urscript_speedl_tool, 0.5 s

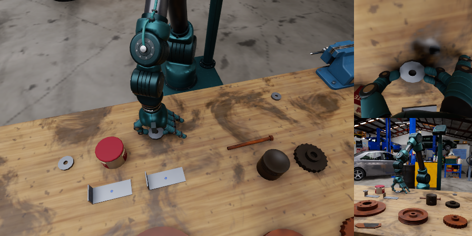R -78 635 394, 1 100 0, 99 0 11, 50, tips 0 -37 132, 35 98 133, 12 31 131, -12 31 131, -35 98 133. Camera 1544, 0 81 58, 100 0 0

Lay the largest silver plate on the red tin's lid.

speedl(in_tool([0.000, 0.000, -0.018, 0.00, 0.00, 0.00]), a=5)
rq_move(187)
set_thumb([0.000, 0.003, -0.001])
set_index([0.000, 0.002, -0.002])
set_middle([0.000, -0.004, -0.002])
set_ring([0.000, -0.003, -0.002])
set_little([0.000, 0.001, -0.002])
